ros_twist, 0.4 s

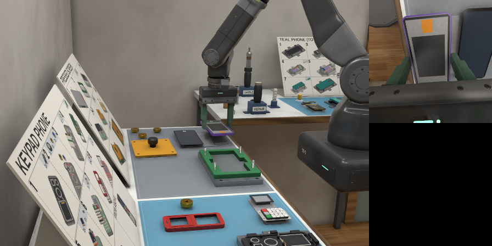R 386 -253 50, 0 0 -100, 100 5 0, 71. Base. Camera 716 1020 424, -17 -95 -27, -99 17 2

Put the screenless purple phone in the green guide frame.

twist: {linear: {x: 0.020, y: 0.170, z: 0.079}, angular: {x: -0.02, y: 0.04, z: -0.02}}
gripper: {position: 0.063}
cmd_vel: {linear: {x: 0.000, y: 0.000}, angular: {z: 0.000}}
